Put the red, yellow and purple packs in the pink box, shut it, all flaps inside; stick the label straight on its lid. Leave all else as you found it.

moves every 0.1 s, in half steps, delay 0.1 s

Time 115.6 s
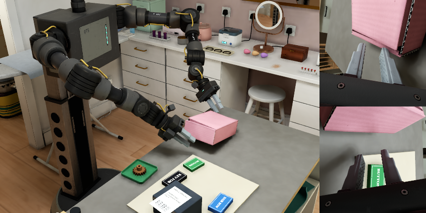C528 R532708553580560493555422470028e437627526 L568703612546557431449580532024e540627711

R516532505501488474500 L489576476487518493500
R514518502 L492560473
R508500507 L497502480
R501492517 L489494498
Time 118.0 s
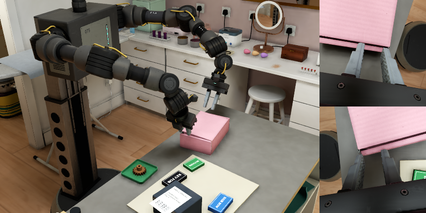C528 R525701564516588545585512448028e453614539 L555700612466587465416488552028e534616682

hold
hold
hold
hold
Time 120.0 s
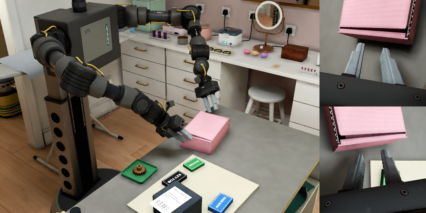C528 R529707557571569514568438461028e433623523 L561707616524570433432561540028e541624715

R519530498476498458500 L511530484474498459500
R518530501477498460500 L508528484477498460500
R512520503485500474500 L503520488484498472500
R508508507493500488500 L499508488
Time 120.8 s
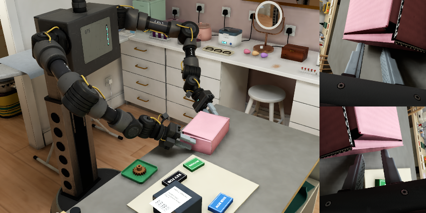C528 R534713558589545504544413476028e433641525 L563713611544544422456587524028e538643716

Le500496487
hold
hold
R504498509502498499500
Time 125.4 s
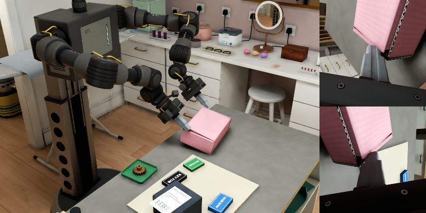C528 R530698564568567470559426468000e452621537 L556697611562567459441574532000e537623692

R502496506
hold
hold
R505490504508500511500 L500490493505500514500
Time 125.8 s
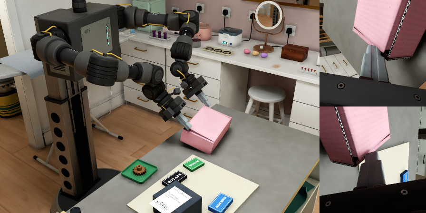C528 R530697564566569471561428467000e452620538 L556696611560569460440572533000e537622692

R508480504515500523500 L503480490512500526500
R510474503519500531500 L504472489515500533500
R508474504520498533500 L501474492517502535500
R508476504520498533500 L501476492517502535500
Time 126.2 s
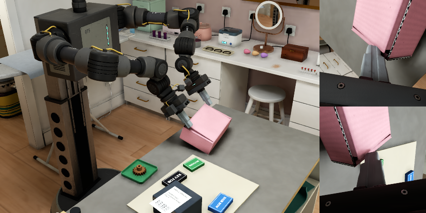C528 R531694564556579476570439462000e453615539 L557694610551579466430561538000e537618690

R510476503520498533500 L501476492515502533500
R510480503520500533500 L501480492515502533500
R508482501520500533500 L502482493517500535500
R506488498520500533500 L506488498518500534500e474476442
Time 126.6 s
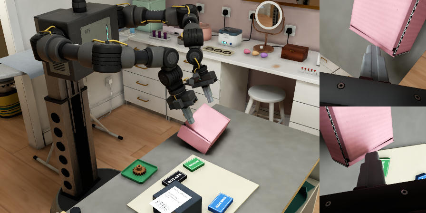C528 R533690564536592487581462456000e457610544 L557690609531592476419539544000e535613685

R503492498520500533500e539484561 L506492498518500534500e464472427
R502496496518500534500e549484581 L506496498520500533500e449482410
R505494496516500531500 L505494496516500531500
R506494501509500518500 L502494496509500518500
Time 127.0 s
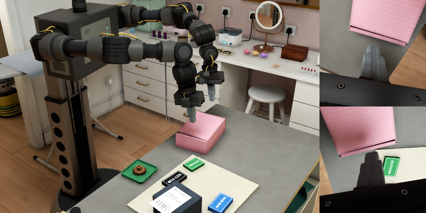C528 R534688563514599500587488452000e464607556 L559688608508599488413512548000e528608671

R504496502505500506500 L502494496503500508500
hold
hold
hold
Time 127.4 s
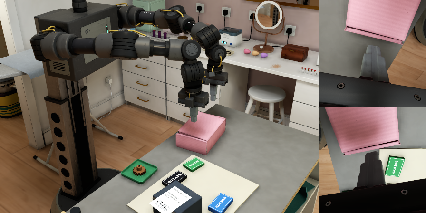C528 R534687563506600505588498452000e470608565 L559687608499600493412502548000e521610660

hold
hold
R491512502493500490500 L496512508494500489500
R484518502486500478500 L490518510487500477500
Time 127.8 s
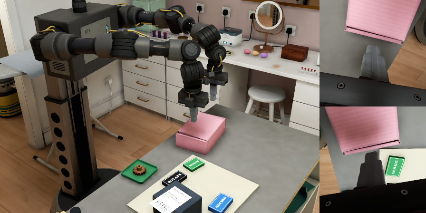C528 R534688563506600505588497452000e469608565 L559687608499600493412503548000e521610660

R480518500483502468500e439512393 L488516511481500469500
R481516502481502462500e440520408 L486518511479500463500
R476522501478500459500e446528423 L483522513477500460500
R472524503477500457500 L480526513476502458500
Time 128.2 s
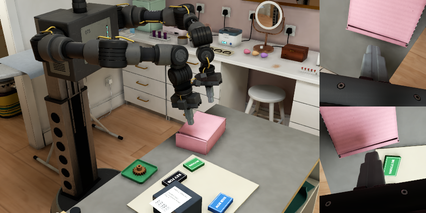C528 R531691563524597493585475453000e459610547 L557691610518597483415525547000e533611680

R471526505476500455500 L479528516474502457500e522542561
R474526505476502455500 L481526517474502457500
R474524505476502455500 L482524516474502457500
R472522503474500457500 L481522515476502455500
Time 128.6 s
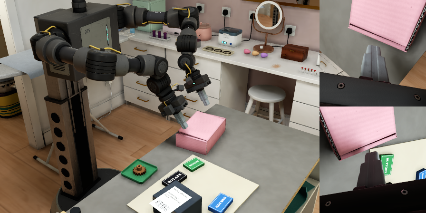C528 R526696564552583478572444459000e451616537 L553696613545583467428556540000e537618692

R472522503476500458500 L478524514477500457500
R481522505484500472500 L483522508484500472500
R494520505 L493520500493500488500
R504520505 L500520497
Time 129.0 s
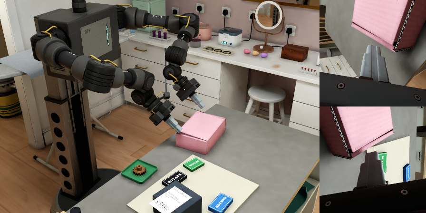C528 R520701565571562467554422469000e449625535 L549701615564562455445578531000e538627695

R506520505 L499520496
R504514505 L498514494
R502506506 L495504494
R502502506 L495502494
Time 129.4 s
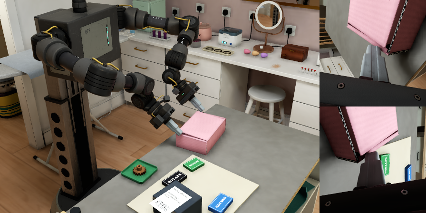C528 R521704566571561467554421470000e450628536 L549704615565561455447579530000e537630694

R503502508 L495502494
R505502506 L497502492
R505502506 L497502492
R505500506502500503500 L500500493501500504500
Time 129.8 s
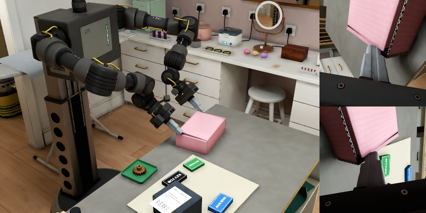C528 R522704567571561466553421470000e450628537 L548704614565561455447579530000e537630692

R508496504504500505500 L501496492502500506500
R510490503506498508500 L503490490504502509500
R511486502507498510500 L506486491506502511500
R510482500508498511500 L506482491504502512500
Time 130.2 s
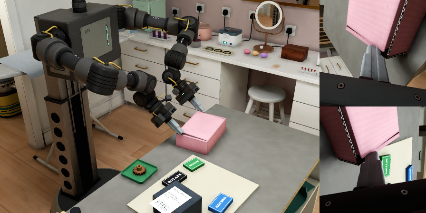C528 R523704566569564467556423469000e451628537 L549704613564564457444577532000e537629692

R510482500508500511500 L504482492505500514500
R510482500508500511500 L506484491505500514500
R512484499508500511500 L507486490505500514500
R514484499508498511500 L507486490505502514500
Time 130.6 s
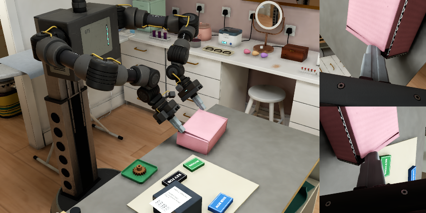C528 R524701566563571470562430465000e451623537 L551701612558571460438570535000e537625691

R513486500508498511500 L507484492505502514500
R513486500507498510500 L507484492504500512500
R510486500507500510500 L506486491504500512500
R508488501 L504490492
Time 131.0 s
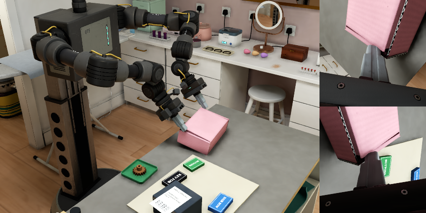C528 R526699565558578474568437462000e451620537 L553699611552578464432563538000e537622691

hold
hold
hold
R505494504504498502500 L500494493501500504500
R508490501506498505500 L502490493503500508500
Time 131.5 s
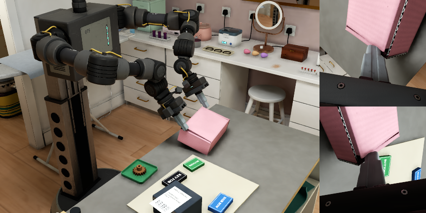C528 R527698564555580475569440461000e452619538 L553698611549580465430560539000e537621690

R512488499507500510500 L506488491504502509500
R512488499508500511500 L507488490504502512500
R514486499508500511500 L510488490505500514500
R514486499508498511500 L510486490505500514500
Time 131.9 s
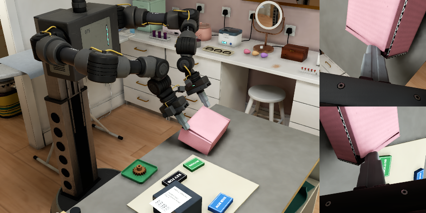C528 R528697563550584478573446458000e452617538 L555697610544584468427554542000e537619689

R513486497508498511500 L509486488507500512500
R512486499508500511500 L507486490504502512500
R512486499508500511500 L506486491504502512500
R511486502508500511500 L505486494505500514500
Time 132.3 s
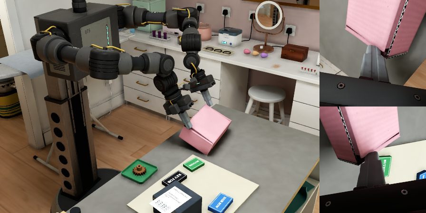C528 R530694562543589482577454456000e454615540 L557694608537589472423546544000e535617686

R510486500507498510500 L504488492505500514500
R508488501507500510500 L503488490504500512500
R507488502507500510500 L501488492504500512500
R505490504506500508500 L501490494504500509500
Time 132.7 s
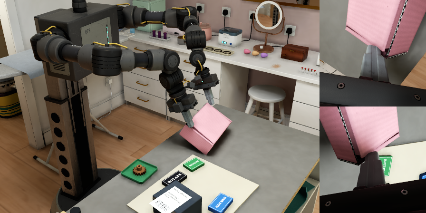C528 R532693561535593487580462454000e456613542 L558693608529593476419537546000e534615683

R504492505504498505500
L496496495500502503500
hold
hold
